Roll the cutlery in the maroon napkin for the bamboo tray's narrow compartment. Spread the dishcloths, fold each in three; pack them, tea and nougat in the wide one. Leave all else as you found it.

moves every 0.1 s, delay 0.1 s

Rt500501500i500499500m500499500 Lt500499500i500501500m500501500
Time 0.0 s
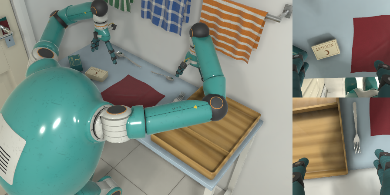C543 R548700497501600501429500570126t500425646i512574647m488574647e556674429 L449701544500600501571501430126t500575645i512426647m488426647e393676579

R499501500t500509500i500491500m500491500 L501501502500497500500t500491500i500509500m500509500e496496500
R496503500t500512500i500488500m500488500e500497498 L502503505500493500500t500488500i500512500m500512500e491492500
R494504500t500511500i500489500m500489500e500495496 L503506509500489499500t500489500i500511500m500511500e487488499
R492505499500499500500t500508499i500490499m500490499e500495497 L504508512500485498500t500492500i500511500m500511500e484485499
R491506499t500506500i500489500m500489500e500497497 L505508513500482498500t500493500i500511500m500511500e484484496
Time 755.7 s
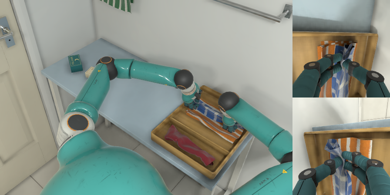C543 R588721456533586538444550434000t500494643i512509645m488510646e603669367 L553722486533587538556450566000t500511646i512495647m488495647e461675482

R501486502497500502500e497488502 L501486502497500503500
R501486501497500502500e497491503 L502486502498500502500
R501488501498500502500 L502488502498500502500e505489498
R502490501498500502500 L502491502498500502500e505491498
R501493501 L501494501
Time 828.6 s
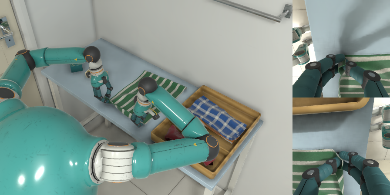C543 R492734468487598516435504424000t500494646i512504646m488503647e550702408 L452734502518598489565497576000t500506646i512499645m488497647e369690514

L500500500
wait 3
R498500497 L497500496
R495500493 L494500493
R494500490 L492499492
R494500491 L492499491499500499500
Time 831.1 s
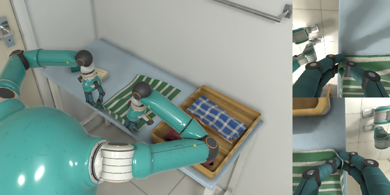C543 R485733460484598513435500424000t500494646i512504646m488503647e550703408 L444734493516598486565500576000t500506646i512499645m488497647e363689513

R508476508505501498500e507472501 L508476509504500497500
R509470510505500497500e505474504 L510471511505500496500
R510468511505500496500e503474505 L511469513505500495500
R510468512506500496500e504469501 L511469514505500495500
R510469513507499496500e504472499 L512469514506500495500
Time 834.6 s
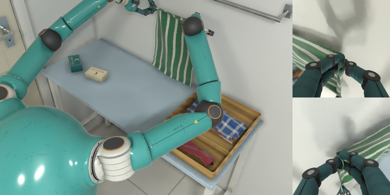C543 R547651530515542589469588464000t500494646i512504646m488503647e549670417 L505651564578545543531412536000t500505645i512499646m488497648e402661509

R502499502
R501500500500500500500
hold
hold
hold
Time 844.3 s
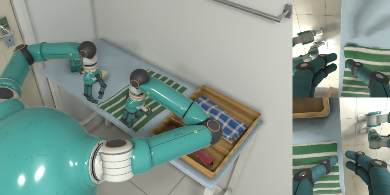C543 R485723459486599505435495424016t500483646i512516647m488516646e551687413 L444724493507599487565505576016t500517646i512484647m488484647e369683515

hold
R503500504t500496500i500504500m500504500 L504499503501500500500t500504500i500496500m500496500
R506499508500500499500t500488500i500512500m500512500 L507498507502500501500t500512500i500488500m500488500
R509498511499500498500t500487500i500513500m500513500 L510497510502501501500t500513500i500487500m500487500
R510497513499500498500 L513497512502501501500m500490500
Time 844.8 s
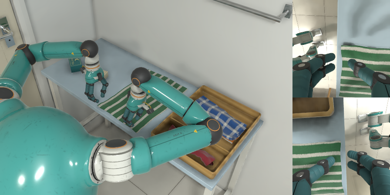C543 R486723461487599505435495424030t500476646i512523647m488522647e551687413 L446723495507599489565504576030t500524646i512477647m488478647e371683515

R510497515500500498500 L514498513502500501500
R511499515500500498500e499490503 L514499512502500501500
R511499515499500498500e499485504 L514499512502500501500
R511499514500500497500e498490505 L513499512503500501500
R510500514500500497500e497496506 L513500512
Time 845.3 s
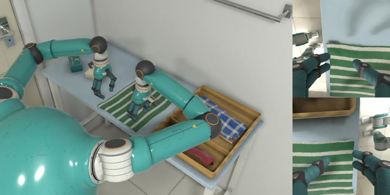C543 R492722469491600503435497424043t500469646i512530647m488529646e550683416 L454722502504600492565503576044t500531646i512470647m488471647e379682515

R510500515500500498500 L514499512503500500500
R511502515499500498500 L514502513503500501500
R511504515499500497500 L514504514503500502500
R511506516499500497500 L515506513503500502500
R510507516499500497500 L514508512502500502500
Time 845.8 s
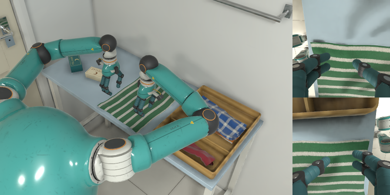C543 R499723477496600502435499424043t500469646i512530647m488529646e548682419 L462723509502600497565501576044t500531646i512470647m488471647e387681514

R508509512499500498500 L511510510502500501500
R507511509499500498500 L508511507503500501500
R504513506 L505512505
R502513503500500499500 L503513503
R502512501 L501512502
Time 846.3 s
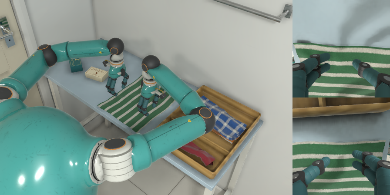C543 R502729483500600499435499424043t500469646i512530647m488529646e546684423 L467729513499600500565500576044t500531646i512470647m488471647e393682513

R501509501 L500509501
L500505500
R500501500
hold
L500500500
hold
R500503500 L500502500
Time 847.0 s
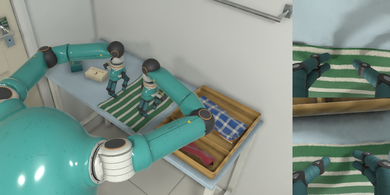C543 R503732483500600500435500424043t500469646i512530647m488529646e546686423 L467733514500600500565500576044t500531646i512470647m488471647e393684513

R500505500 L500505500
R500506500 L500506500
R500505500 L500506501499500500500
R500505500 L500506500
R500505500 L499506500
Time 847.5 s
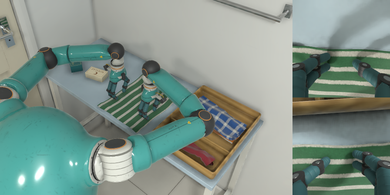C543 R503735483500600500435500424043t500469646i512530647m488529646e546687422 L467735514500600499565501576044t500531646i512470647m488471647e393685513

R500504500
hold
hold
Rt500504500i500495500m500496500 L500501500t500495500i500504500m500505500
R500501500t500505500i500494500m500495500 Lt500494500i500505500
R500502500t500505500 L500502500m500505500
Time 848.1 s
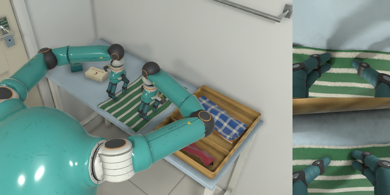C543 R503736483500600500435500424040t500471646i512528647m488528646e546688422 L466736514500600499565501576040t500529646i512472646m488472647e393686512

R500503500t500505500i500494500m500495500 L500503500t500494500i500505500m500505500
R500504500t500505500i500494500m500495500 Lt500494500i500505500m500505500
Rt500505500m500495500 L501504501t500494500m500505500
Rt500505500i500495500m500495500 Lt500494500i500504500m500505500
Rt500505500i500495500m500495500 Lt500494500i500504501m500505500
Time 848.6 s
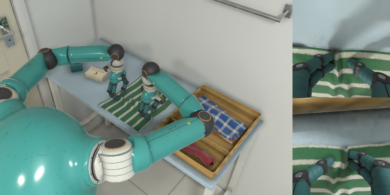C543 R503736483500600500435500424026t500478645i512520647m488521646e546688422 L467736514500600499565501576025t500521646i512478646m488479647e393686512

Rt500505500i500495500m500495500 Lt500494500i500504501m500505500
Rt500505500i500495500m500495500 Lt500494499i500504500m500505500
Rt500505500i500495500m500495500 Lt500494499i500505500m500505500
Rt500504500i500495500m500495500 L500503500t500494500i500505500m500505500
Rt500504500i500495500m500495500 Lm500505500
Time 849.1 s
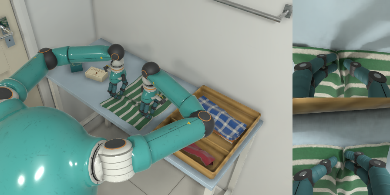C543 R503736483500600500435500424012t500484645i512513646m488514646e546688422 L467736514500600499565501576011t500512645i512484646m488486646e393686512

Rt500504500i500495500m500495500 L500504501t500495500i500504500m500505500
Rt500504500i500495500m500495500 Lt500494500i500504500m500505500
Rt500504500i500495500m500495500 L500504500i500505500m500506499
Rt500504500i500495500m500495500 L500504500i500505500m500506499
Rt500504500i500495500m500494500 Lt500499499i500505500m500506500
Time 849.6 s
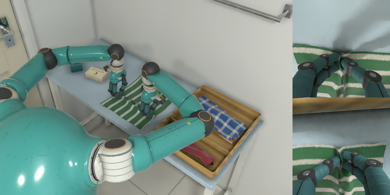C543 R502736483500600500435500424002t500489645i512508647m488508647e546688422 L467736514500600500565500576003t500508647i512487647m488490647e393686512

R501504500t500500501i500494499m500494499 Li500506500m500506500
R501504500i500493499m500498499 L500504500i500502499m500507499
Rt500504498i500496498m500496498 Lt500494498i500503499m500504498
Rt500508497i500494497m500493497 L500504501t500490496i500505498m500505497
R501504500t500510496i500492496m500491496 Lt500487495i500507497m500507496
R501503500
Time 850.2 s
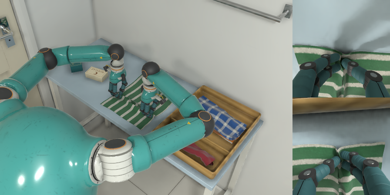C543 R502736483500600500435500424000t500490646i512506647m488507647e546688422 L467736514500600499565501576001t500509646i512489647m488492647e393686512

hold
R501504500
L500504500
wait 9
R501503500
hold
R501504500
hold
hold
R502498500t500513494i500489495m500488495 L500498500t500487493i500509496m500511495
R503491501t500515493i500488494m500487494 L501491501501500500500t500485493i500511496m500513495
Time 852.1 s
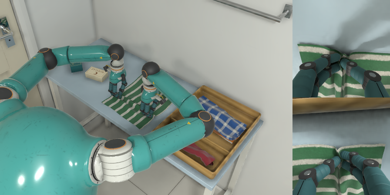C543 R502736483500600500435500424000t500490646i512506647m488507647e546688422 L467736514500600500565500576000t500507646i512490646m488492647e393686512

R503482503502501498500m500487494 L502482502503500498500
R503475504504501497500 L502476503504500497500t500485493
R504473504504500496500 L503474504504500496500
R504474504504500496500e501479500 L504474505504500496500t500485492
R503475504504500496500e502475498 L504474505504500497500m500513494
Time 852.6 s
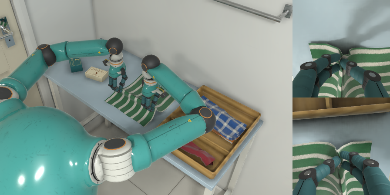C543 R504726484504600504435506424000t500490646i512506647m488507647e546682423 L468726515504600505565494576000t500506646i512491646m488492647e392681513

R502474503504500496500e500479500 L503474503505500497500
R501474502504500497500e500483499 L501474501505500496500
R500474501505500497500e499480499 L499474500504500496500
R500474499504500496500e500475496 L499474500504500497500
R500474499504500496500e499478498 L500474499504500497500
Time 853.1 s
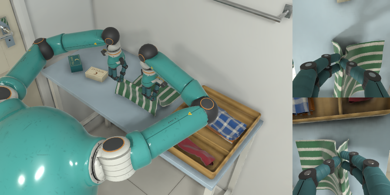C543 R505711486511599513435517425000t500490646i512505647m488507647e546670422 L469712517511599513564483575000t500506646i512491647m488492647e391674513

R499473500504500497500e498479497 L500473499504500496500
R499474499504500497500e498476495 L498474499503500497500
R499473499504500497500e497478496 L499473499504500497500e495481498
R499474498504500497500e497480496 L499474498504500496500e493476498
R498475498503500497500e496478495 L498475498504500497500e494480499
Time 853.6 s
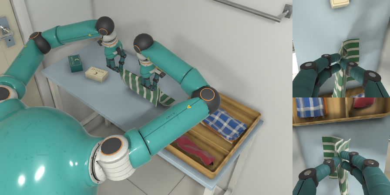C543 R505696486517596520437527427000t500490646i512505647m488507647e545658420 L469697516517596521563473573000t500506646i512491647m488492647e389666513

R497476498503500497500e496480496 L498476497503500497500e496485497
R496476496503500497500 L496476496503500497500
R495476493503500497500e496483495 L494476493503500497500
R492476491503500497500e495478492 L492477490503500498500e492483497
R491477490503500497500e494476491 L491477490503500498500e489479495
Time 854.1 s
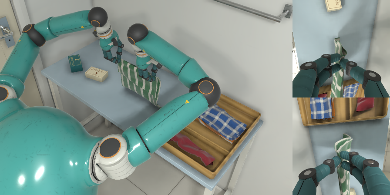C543 R503683484523594526439535429000t500490646i512505647m488506647e543647418 L467683514523594527561465571000t500506646i512491647m488492647e386657512

R490479489503500498500e494477491 L491479489503500498500e489482495
R491482489502500498500e495483493 L491482490502500498500
R494486492502500498500 L493486492502500498500
R495491495 L495490494
R497495497 L497495497
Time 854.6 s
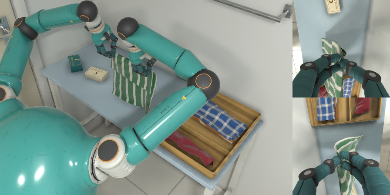C543 R499672478527591531441541431000t500490646i512505647m488506647e540637414 L463673509527591532559458569000t500506646i512491647m488492647e381649510

hold
hold
hold
hold
hold
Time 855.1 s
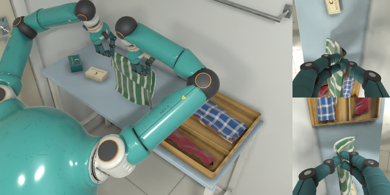C543 R498671477527591531441542431000t500490646i512505647m488506647e540636414 L462671508527591532559458569000t500506646i512491647m488492647e381648510

hold
hold
hold
hold
hold
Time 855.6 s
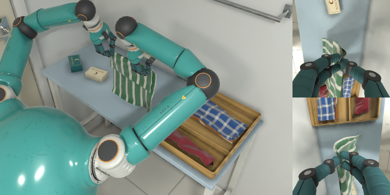C543 R498671477527591531441541431000t500490646i512505647m488506647e540636414 L462671508527591532559458569000t500506646i512491647m488492647e381648510

hold
hold
hold
hold
hold
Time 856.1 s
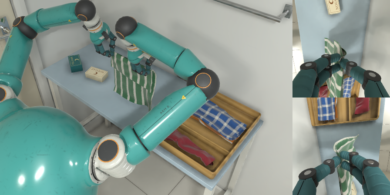C543 R498671477527591531441541431000t500490646i512505647m488506647e540636414 L462671508527591532559458569000t500506646i512491647m488492647e381648510

hold
hold
hold
hold
hold
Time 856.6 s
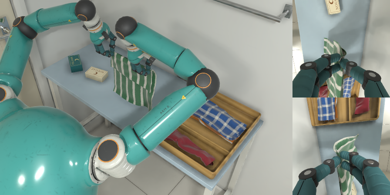C543 R498671477527591531441541431000t500490646i512505647m488506647e540636414 L462671508527591532559458569000t500506646i512491647m488492647e381648510

hold
R499506499 L500506499
R498513498 L499513499
R499518499501499499500 L499519500
R500521500 L500521501
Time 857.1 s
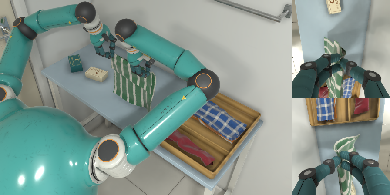C543 R498673477527591531441542431000t500490646i512505647m488506647e540637414 L462674508527591532559458569000t500506646i512491647m488492647e380649510

R503521503 L503521504
R507520508 L507519508
R511519512 L511518512
R513517515 L514517515
R514517516 L513518516
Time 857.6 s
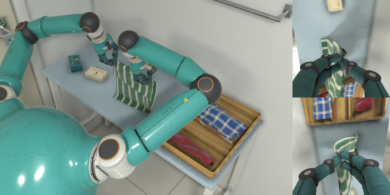C543 R500684480528591532442543431000t500490646i512505647m488506647e543643415 L464685511527591532559458569000t500506646i512491647m488492647e381655512

R513517516 L513517516
R512517514e502506501 L512517515
R512517513e502508502 L511517513
R512517513e503510502 L511517513501500499500
R511518513e502509503 L511518513
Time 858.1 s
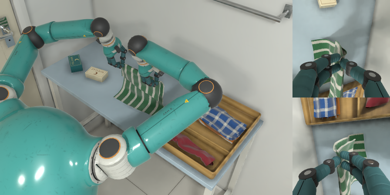C543 R508694489528591532442542431000t500490646i512505647m488506647e544648416 L471695519527591532559458569000t500506646i512491647m488492647e385661513

R511517513 L511518514
R512517513 L511517513
R511518513 L511517513
R511517513 L511516513
R510515512 L510516512
